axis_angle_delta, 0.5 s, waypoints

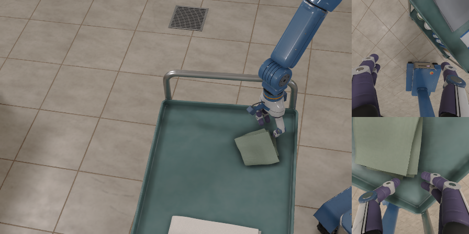R 519 -307 837, 1 0 -100, -6 -100 0, 44, tips 0 -31 145, 12 30 147, -12 30 146. L 659 225 825, 0 0 -100, 0 -100 0, 126, tips 0 75 145, 12 -74 147, -12 -74 147. Camera 1274 558 2261, -29 -57 -77, -85 52 -7

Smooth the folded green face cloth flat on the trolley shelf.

right position: 0.0 0.4 -1.2; rotation: -0.91 0.14 0.38 0.4; gripper: 3.8; thumb: 0.0 0.3 0.0; index: 0.0 -0.4 -0.1; middle: 0.0 -0.2 0.0
left position: 0.0 0.0 0.0; rotation: -0.04 -1.00 0.02 0.1
